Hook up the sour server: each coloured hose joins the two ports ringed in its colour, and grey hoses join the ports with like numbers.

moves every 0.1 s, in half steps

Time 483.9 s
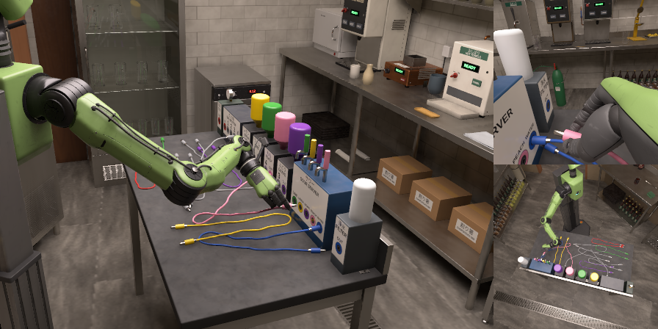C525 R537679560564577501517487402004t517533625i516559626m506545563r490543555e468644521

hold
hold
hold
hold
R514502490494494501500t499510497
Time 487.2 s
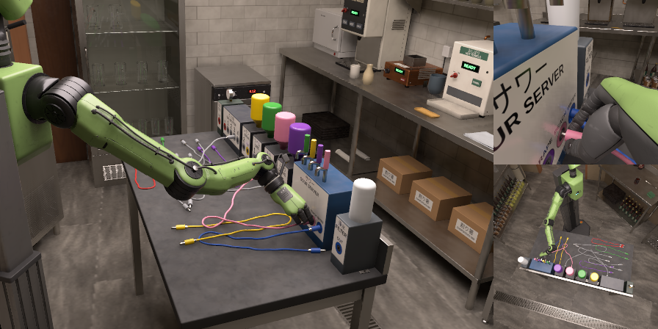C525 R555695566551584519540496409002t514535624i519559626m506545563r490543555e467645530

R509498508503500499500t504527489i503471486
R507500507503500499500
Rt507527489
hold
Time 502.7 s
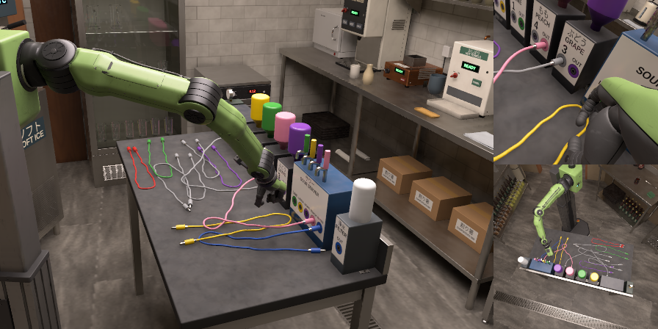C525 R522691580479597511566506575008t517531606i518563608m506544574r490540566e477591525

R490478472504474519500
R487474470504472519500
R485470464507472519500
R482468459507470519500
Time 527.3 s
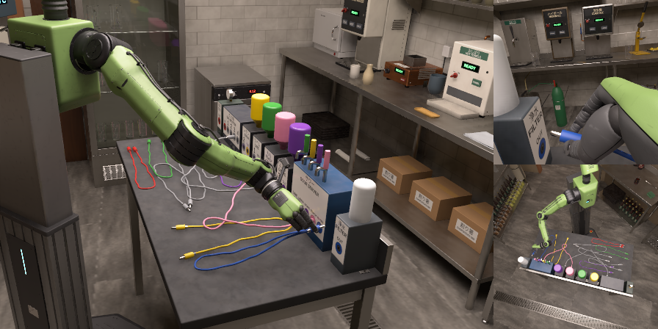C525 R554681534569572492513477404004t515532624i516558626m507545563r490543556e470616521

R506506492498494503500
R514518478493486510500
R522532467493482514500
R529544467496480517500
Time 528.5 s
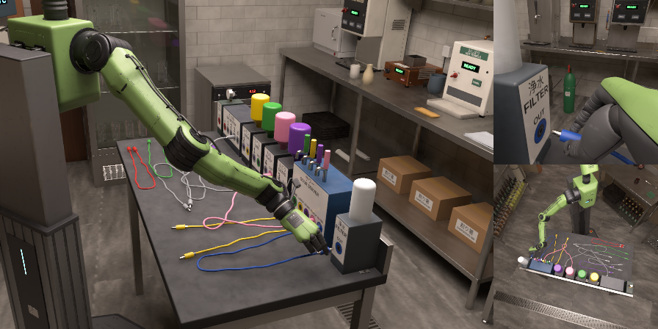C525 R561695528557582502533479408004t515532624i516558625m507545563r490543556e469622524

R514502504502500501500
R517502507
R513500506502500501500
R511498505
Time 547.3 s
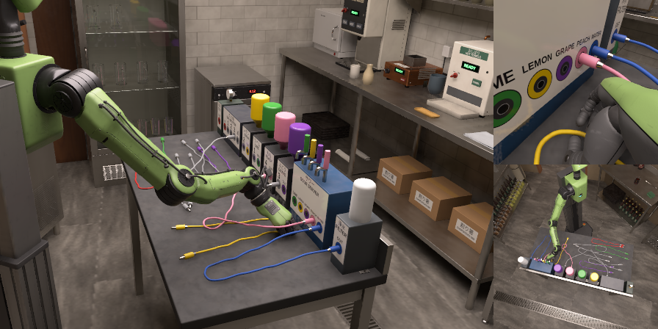C525 R542715581534590528562501422007t518531606i518563607m506543574r490540566e460653535

hold
R500502500500500500500
Ri500500501
Rt500504500i500497501
Rt500505500i501496501
Ri501495500
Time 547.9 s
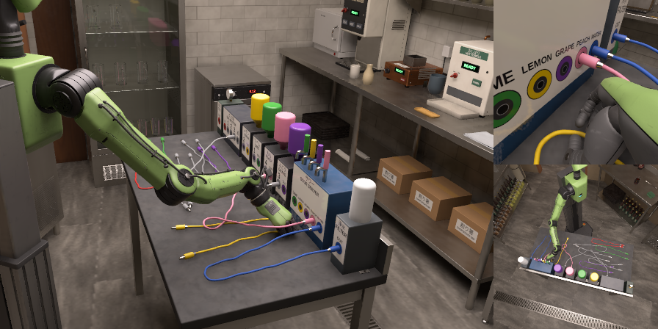C525 R542715580534590528562501422003t518534606i518561608m506543574r490540566e460653535

Ri500495500
Ri500495500
Rt500501500i500496500
Rt500502500i501496500
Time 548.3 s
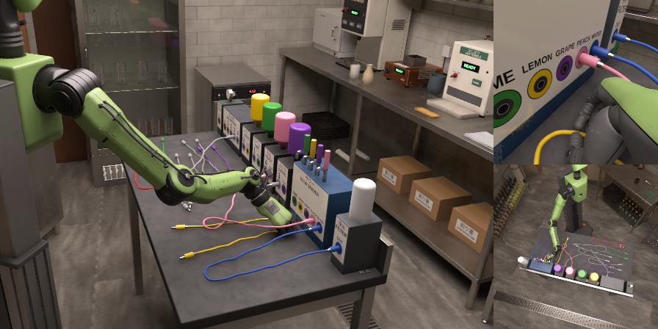C525 R542715581534590528562501422000t518536606i519555608m506543574r490540566e460653536

Rt500503500i501496500
Ri500496500
Rt499504500i500496499
R500504500t500501499i500498499
Rt500504498i501496498m500500498r500500498
Ri501495497m500500497r500500497
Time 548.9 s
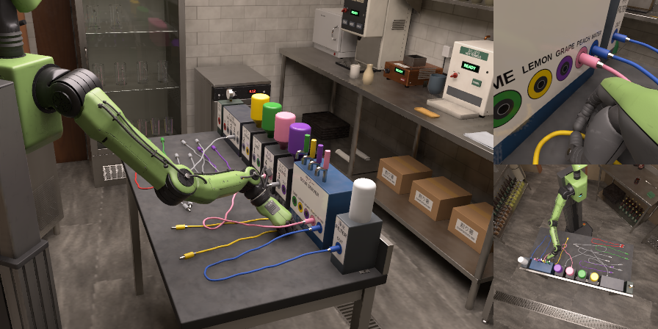C525 R542715581534590528562501422000t518537606i519553608m506543574r490540566e460653536

R500502500m500500497r500500497
Rm500500497r500500497
Rm500500497r500500497
Rm500500497r500500497
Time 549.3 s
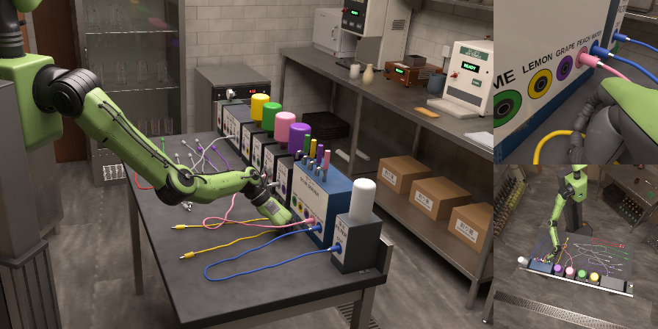C525 R542715581534590528562501422000t518537606i519553608m506543569r490540562e460653536

Rm500500497r500500497
Rm500500497
R500500500r500501498
R500496500m500501498
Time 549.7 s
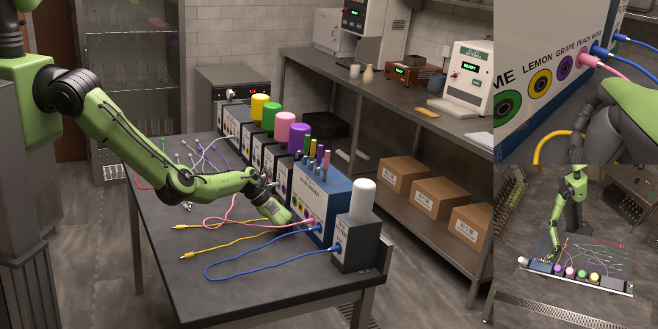C525 R542715581534590528562501422000t518537606i519553608m506543566r490541558e460653536

R498490499498500499500r500501499
R498480499498500496500i501496498r500501499
R498472499498500496500t500503499i501497499m500500501r500501501
R500466500498502496500m500500502r500500502
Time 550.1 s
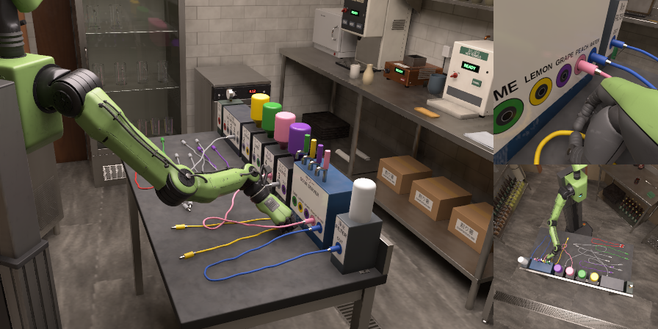C525 R542711580535590527562499422000t518537607i519553608m506544565r490542558e461652534

R499464502498502496500
R499476502497502498500t500503498m500500502
Rr500499501
hold
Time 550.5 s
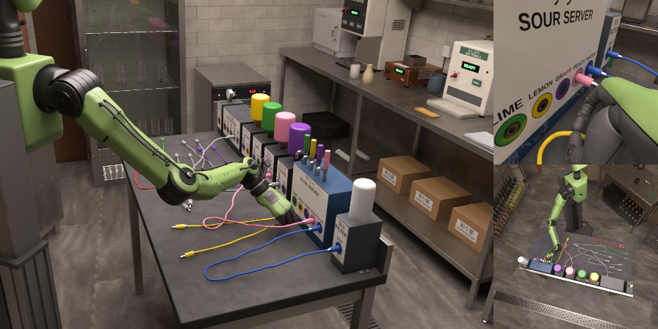C525 R542706581537589525561497421000t518537607i520553608m506544567r490542560e462651533

R500500500
Ri500497498
R500492500e501492498
R500478500e501480498
R500464500e501466498
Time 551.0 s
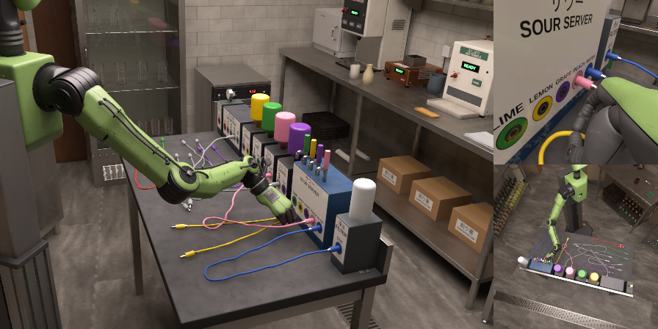C525 R542704581537589525561497421000t518537607i519553608m506544568r490541560e462649533

R498454499e501458498
R498446499e502454497
R498448499e502454497
R500454500e501456498
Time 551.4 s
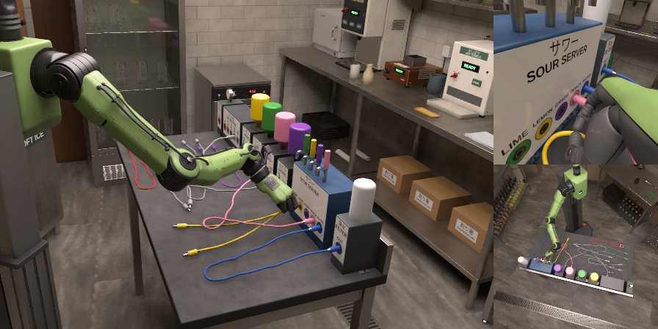C525 R542693581538589524561496421000t518537607i519553608m506544568r490541560e462639532

R500458500e500458500
R500456500e500458500
R500452500e501456498
R498454499e501456498
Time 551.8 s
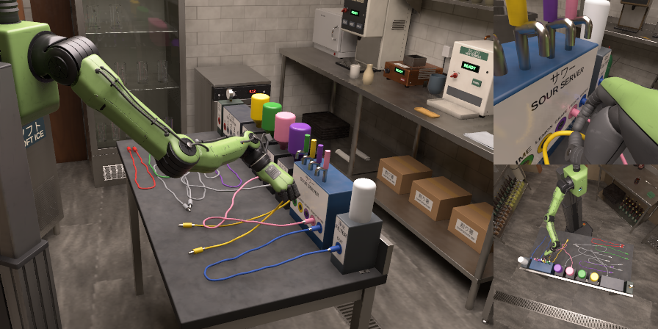C525 R542683581538589525561496421000t518537607i519553608m506544568r490541560e462629532

R498456499e499456497
R498460499e498458499
R500470500e497462501
R500484500e499478502
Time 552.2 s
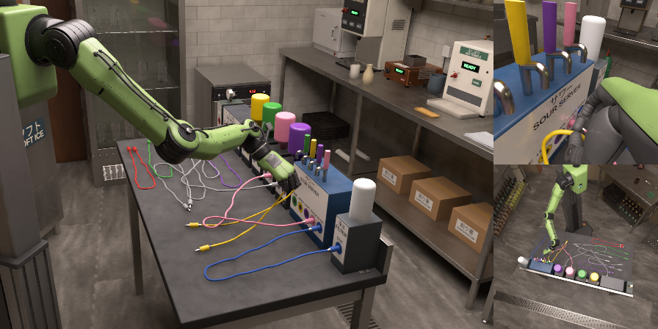C525 R542675580537589525561496421000t518537607i519553608m506544568r490541560e462620532

hold
hold
hold
hold
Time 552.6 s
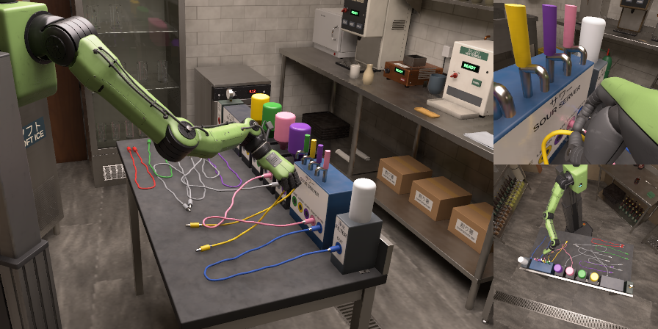C525 R542675580537589525561497421000t518537607i519553608m506544568r490541560e462619533

R499496502
R498484506492498504500
R498466513482496509500
R495450518476494515500
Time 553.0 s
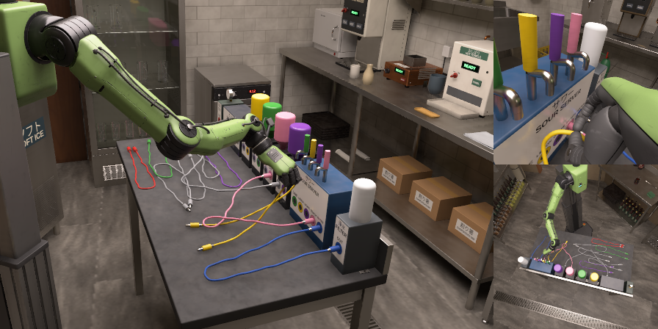C525 R542672581535591522562495422000t518537607i519553608m506544568r490541560e463618535

R492438519473494518500
R491426521477496521500
R488420521481498521500
R487420520485496519500
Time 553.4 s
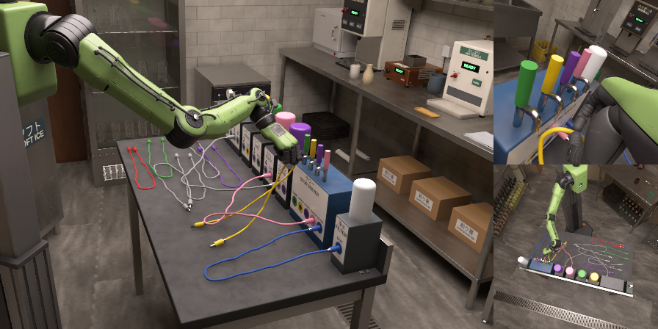C525 R540656585519598504566490426000t518537607i519553608m506544568r490541560e466614544

R488424518488494514500
R488426518492490509500t500504498
R486426517494486506500i501496498
R487430516493482503500m500500499r500501499
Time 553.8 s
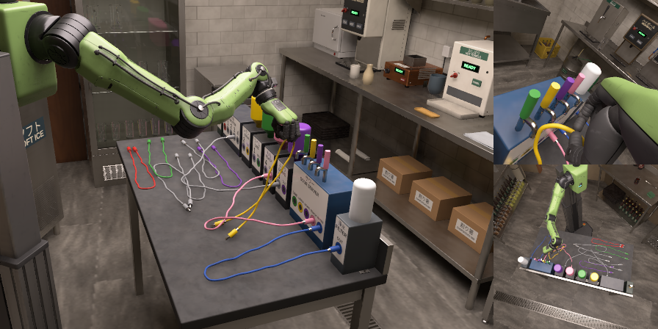C525 R536640589511599498572491432000t518537607i519553608m506544568r490541560e470609548

R487434516494478498500t500505498m500500498r500501498
R488440514494476494500i500495497
R489446512493476493500m500500498
R488452511494476491500
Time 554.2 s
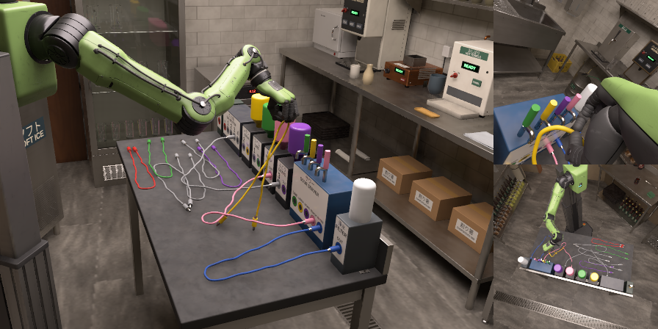C525 R534626592515599495583485446000t518537607i519553608m506544565r490542558e471606546

R491454511495478489500r500501499
R493454507495480489500
R494452506494482491500
R496452502494484491500i501495497
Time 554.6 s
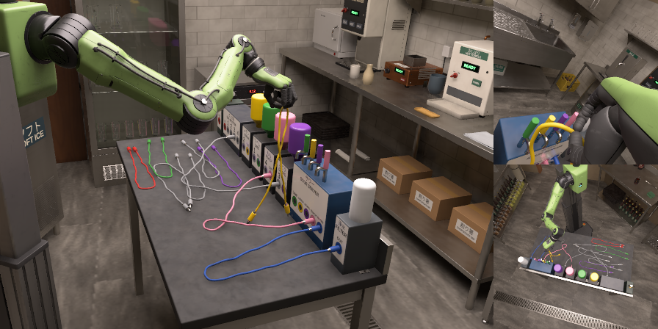C525 R533616594523597494589476460000t518537607i519553609m506544565r490543557e473604543

R496452502495486489500
R497454501495488489500
R497456501497490491500
R497460501496490492500
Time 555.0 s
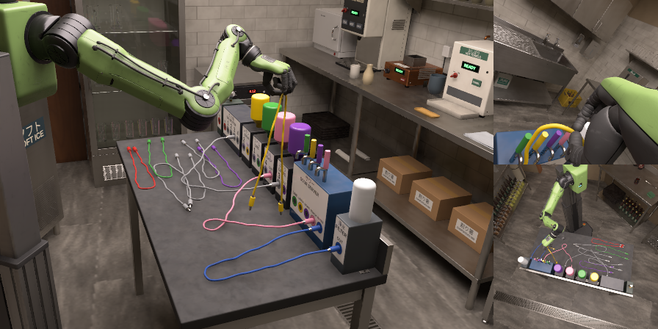C525 R533606594531595493590468470000t518537607i519553609m506544565r490543557e475601541

R497462501497492493500
R497464501497494493500
R497468501497494493500
R498470499497494493500
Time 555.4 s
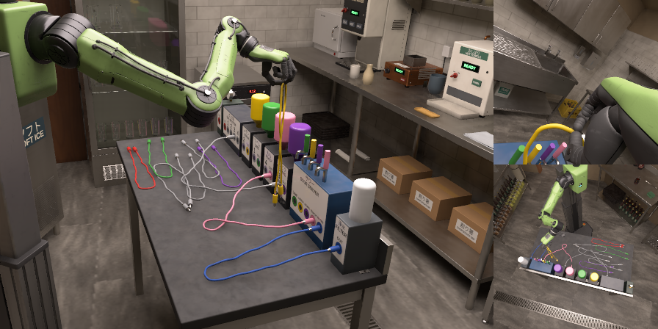C525 R532598594536593493590463476000t518537607i519553609m506544565r490543557e476598540

R498472499499494494500
R497476501499496494500
R497478501498496496500
hold
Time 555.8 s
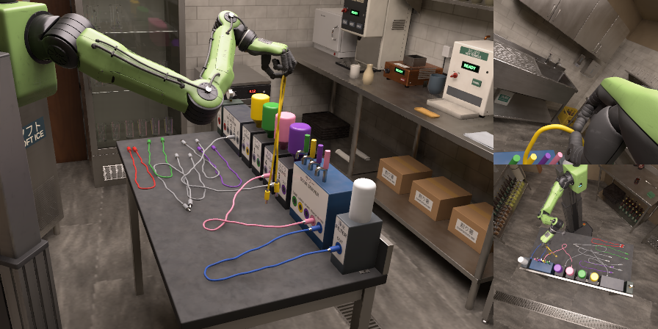C525 R532593594540591493589459480000t518537607i519553609m506544565r490543557e477596539

R500496500
hold
hold
hold
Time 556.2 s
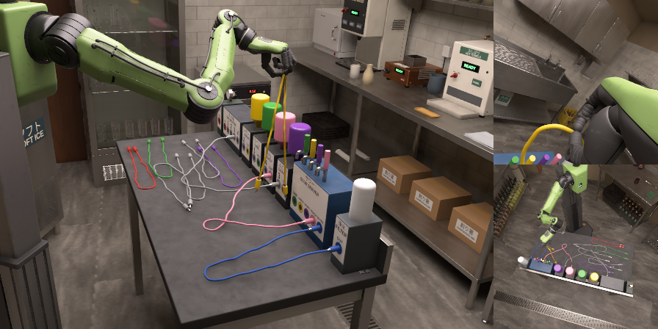C525 R532592594540591493589459480000t518537607i519553609m506544565r490543557e477596539

hold
R496522507498500506500
R489548512495498511500
R478566512489494512500
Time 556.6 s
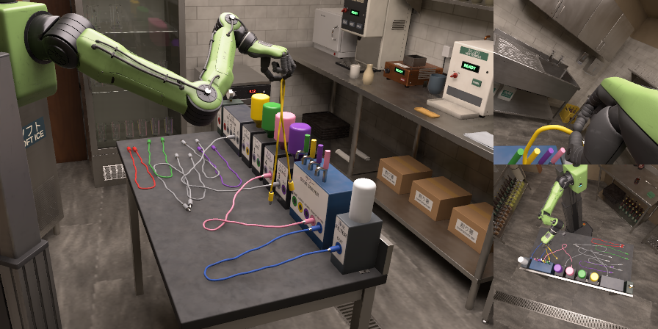C525 R531598595536593492591463481000t518537607i519553609m506544565r490543557e476598540

R467570507486490510500
R448568495482484502500
R434562480482480495500t500504498i501496498
R429560472488482492500t500503498i501497498m500500502r500499502
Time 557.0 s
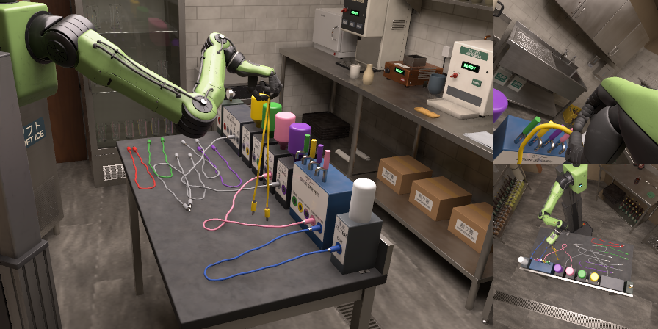C525 R521613594536592484593463496000t518537607i519553609m506544565r490543557e473604533

R428560471495486497500i501496498
R431562474499490502500t500504498
R434566476501494506500
R436566477505498511500t500505497i501495497m500500499r500500499
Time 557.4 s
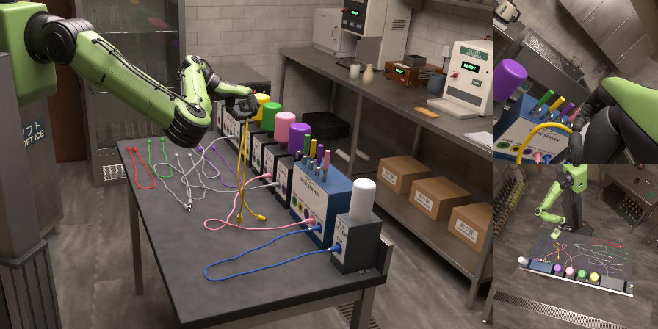C525 R506626587538591486592462505000t518537607i519552609m506544567r490542559e470605520

R437566475508500513500
R438568474509504516500m500500498
R440570475508506517500t500504498i500496498m500500499
R442572476508506520500i500497498m500500501
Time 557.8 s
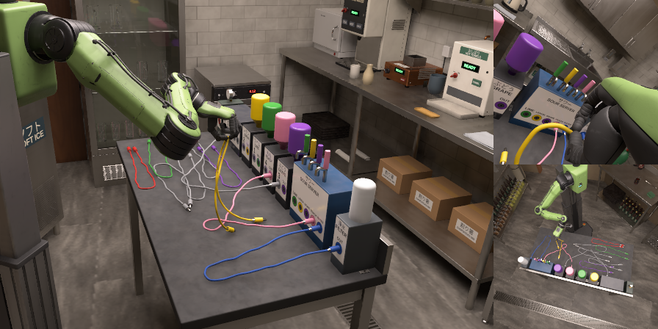C525 R492641582528596491596472501000t518537607i520552608m506544565r490542558e464610512

R445572478508508520500r500500501
R445574478507510522500m500500502
R445576478506512523500r500500502
R448576477505512522500t500503498m500500502
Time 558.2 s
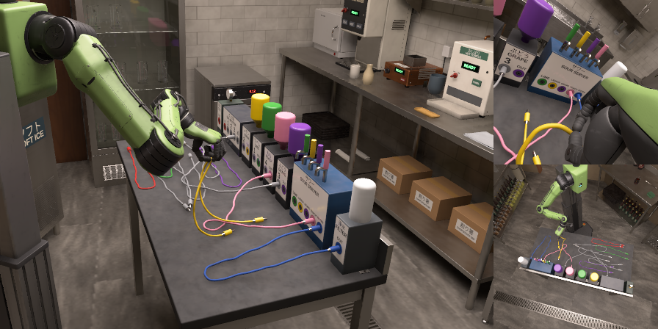C525 R480658577512599495599487492000t518537607i519553608m506544567r490542559e454618507

R449576479505514522500
R449578479503512521500
R449578479503510521500r500499500
R449578479503508521500
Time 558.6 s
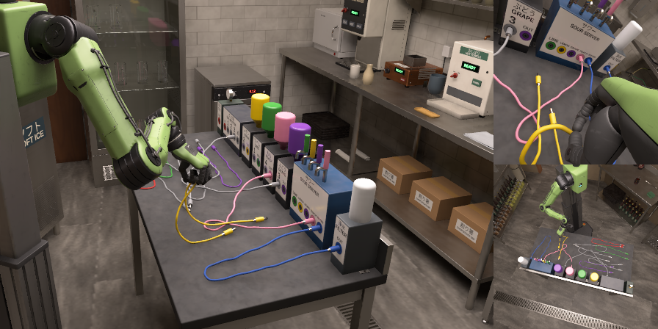C525 R468675572496600498598504483000t518537607i519552608m506544568r490542560e442625503

R449578479501508520500
R448578477502506518500
R447574479504504519500
R451568480503504517500
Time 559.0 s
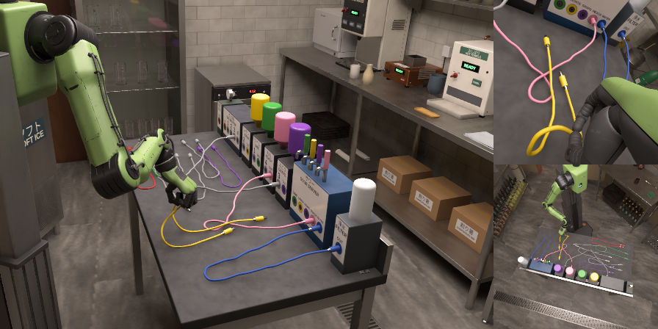C525 R456692567482598500596518479000t518537607i519552608m506544568r490541560e429630499

R459562482503502514500
R468550486505498511500
R477538492504496508500
R487522494
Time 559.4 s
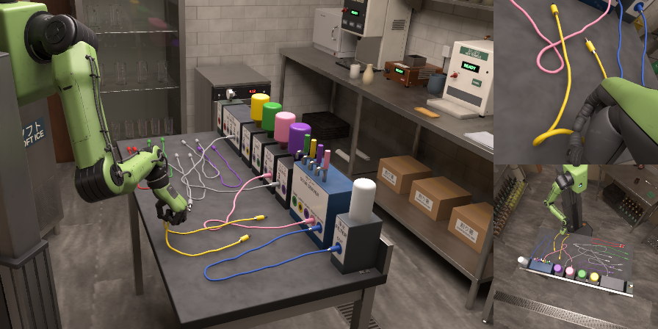C525 R449703564474596503594527480000t518536607i519553608m506544568r490541560e422632497

hold
hold
hold
hold
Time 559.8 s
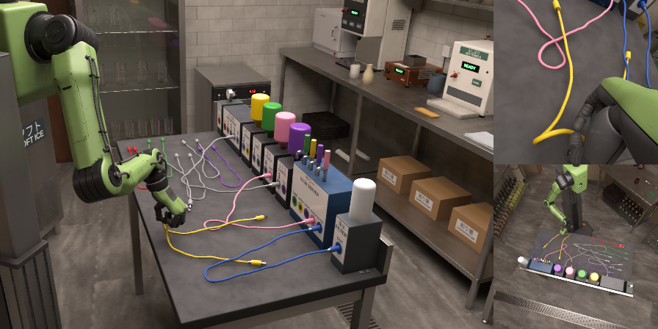C525 R448704564473596503594527480000t518536607i519553609m506544568r490541560e421632497

hold
Rt500502500i500500499r500500501
Rt499493502i498510500m500499503r500500503
Rt498484502i497521500m500499505r500499505
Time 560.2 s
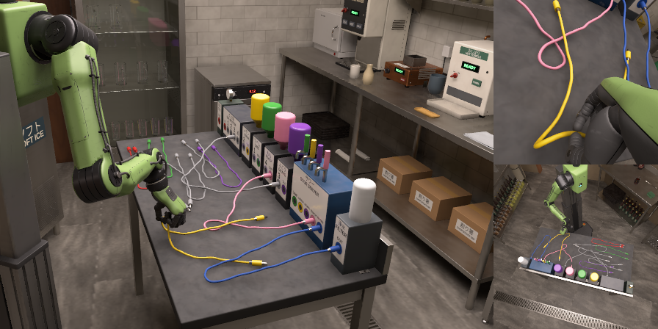C525 R448704564473596503594527480000t517535607i519556608m506544569r490541561e421632497

Rt498484499i497522499m500500505r500499505
Rt498484498
Rt499489497
Rt501492498
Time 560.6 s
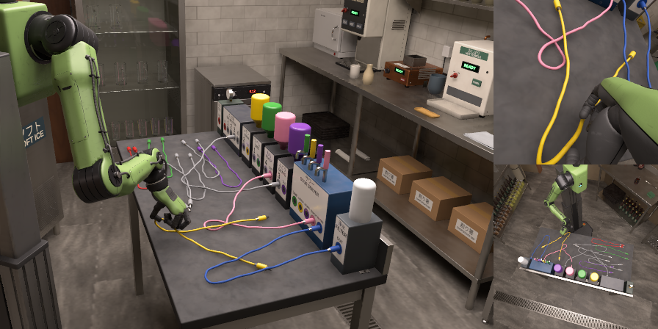C525 R448704564473596503594527480028t515517607i516577607m506544574r490540566e421632497

hold
Rt501497498
hold
Rt501499497
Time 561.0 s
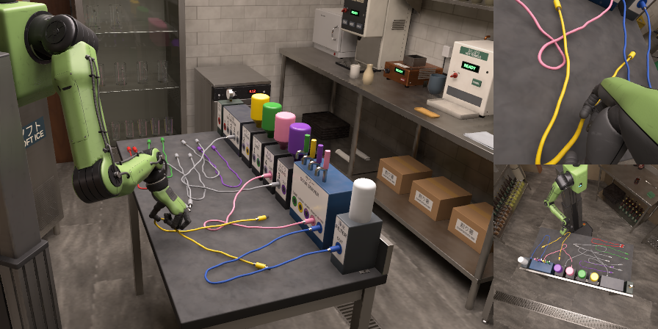C525 R448704564473596503594527480032t516513608i516578607m506544574r490540566e421632497

hold
Rt500500497
hold
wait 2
R499502502t500498498
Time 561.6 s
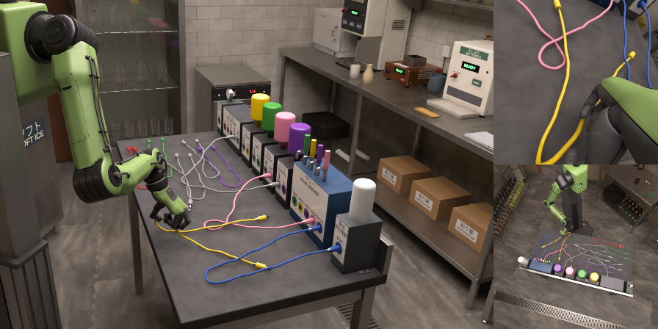C525 R448704564473596503594527480030t516516607i516578607m506544574r490540566e421632497

hold
R500500500
hold
R500494500
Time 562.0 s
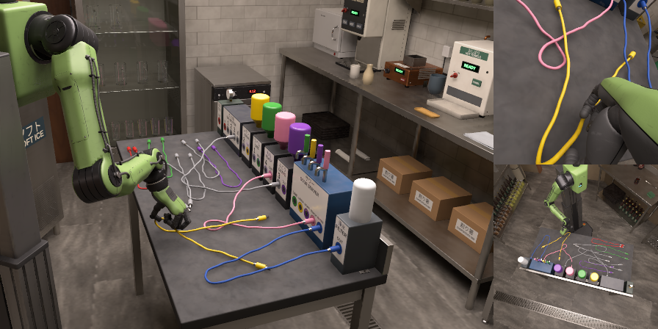C525 R448704564473596503594527480030t516516607i516578607m506544574r490540566e421632497

R502478501501500498500
R502458501501498496500t500499498
R501440503499498494500t500500499
R499428502498500492500t500499500
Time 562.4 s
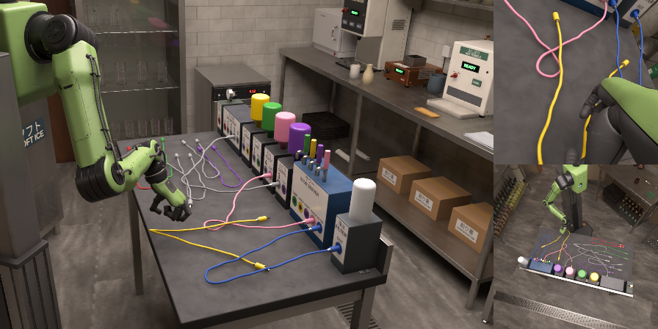C525 R449695565476597503595524481029t516517606i516578607m506544574r490540566e424629495

R497430501500500493500t500499500
R497436501500500493500
R497448498499500494500
R497462498498500496500
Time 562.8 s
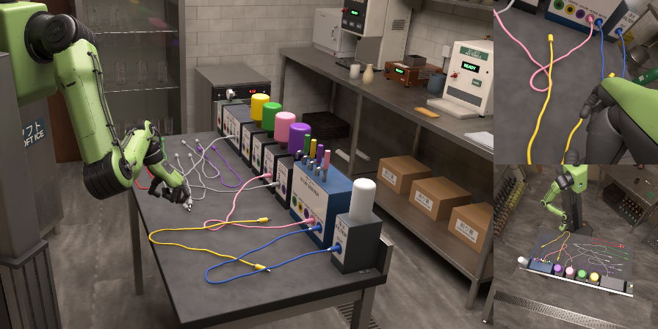C525 R448681564481598503596519481029t516516607i516578607m506544574r490540566e429626493

R498480499
hold
hold
R502502501500498500500t500501500i500499500
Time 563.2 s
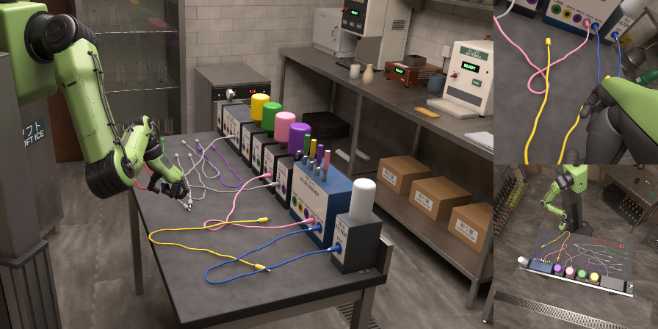C525 R448679564482598502596518481029t516516607i516578607m506544574r490540566e430626493

R512504501502492497500t501509500i501491501
R523508501506486494500t501512500i501488501
R533510500510482492500t501511500i501488500
R539510502510478492500i501494499
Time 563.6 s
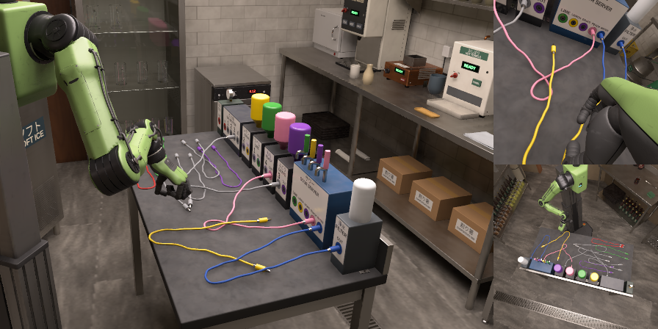C525 R453680565486599505598515491013t517527607i517566608m506544574r490540566e435621490

R541510503510474492500i501497500
R539510502510474492500t500498500i500499500
R532508502508476496500t500496499i501496499m500500499r500500499
R525506502507480497500t500500499i500499500m500500501
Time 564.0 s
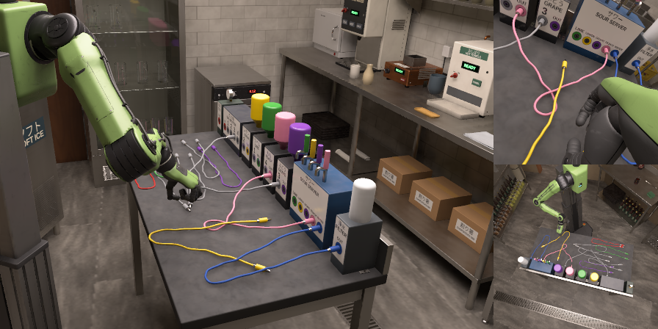C525 R461683565489599509599510510011t517528607i518563608m506544574r490540566e445610487

R513502502t500501499i500499499m500499500
Rt500504499i500497499m500500498r500501498
R499498502500500500500t501500500i499500500m499500500r500500501
Rt500502500i500499500m500500499r499500500
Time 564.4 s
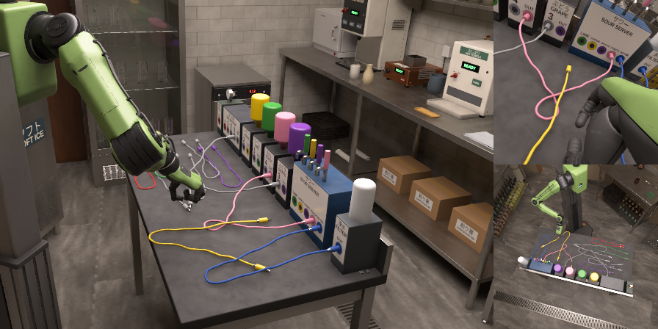C525 R463683565490599510598509515007t517530606i518561607m506544573r490540565e448607487

Rt500501501i499502501m500500502r500500501
hold
Rm500500501 B498500505
Ri500501500 B492500518
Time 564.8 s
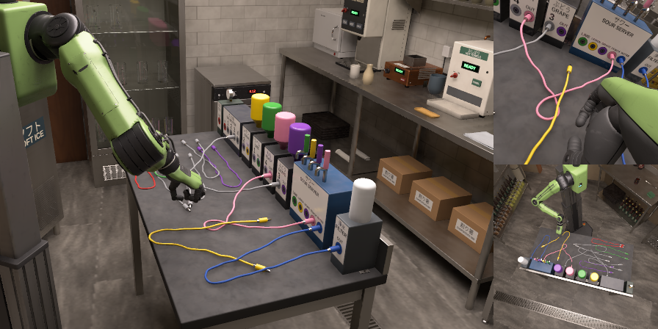C525 R463683566489599510598509516007t517531607i518563608m506543574r490540566e448607487

B484499537
R498498499500498500500 B477499551
R498498499 B474499557
B475499555
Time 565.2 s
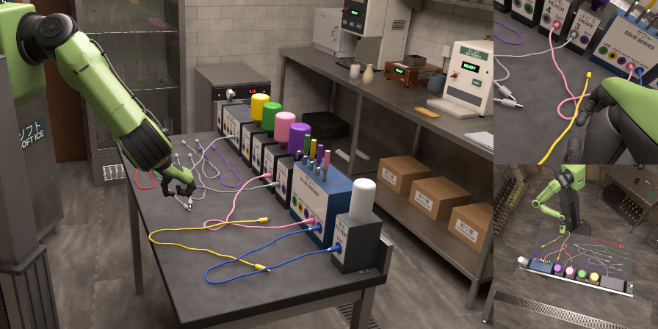C525 R454683573488599508594509532007t517531607i518563608m506543574r490540566e451607492

B479499548
B486499531
B495500512
R502500501
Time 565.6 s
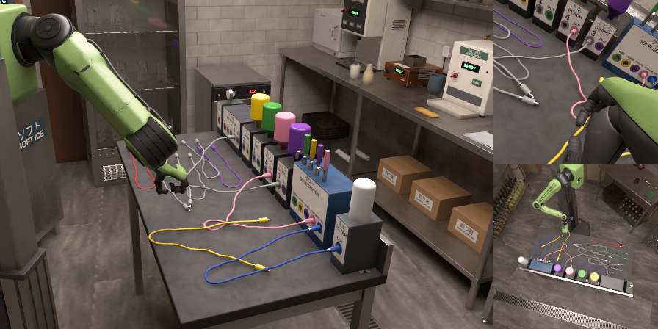C525 R450683576488599507592509539007t517531607i518563608m506543574r490540566e454607496

hold
R500500500
hold
hold
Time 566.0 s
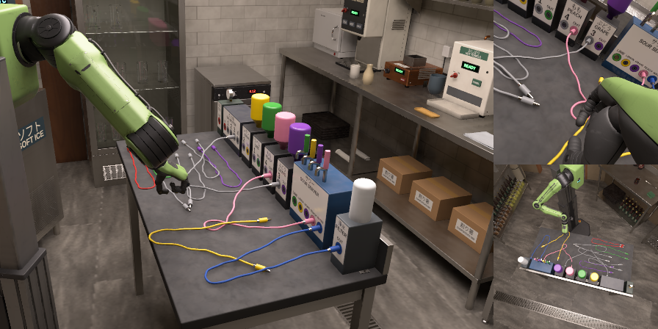C525 R450683576488599507592509539007t517531607i518563608m506543574r490540566e454606496

hold
hold
R514502493500490500500
R529504481498480499500
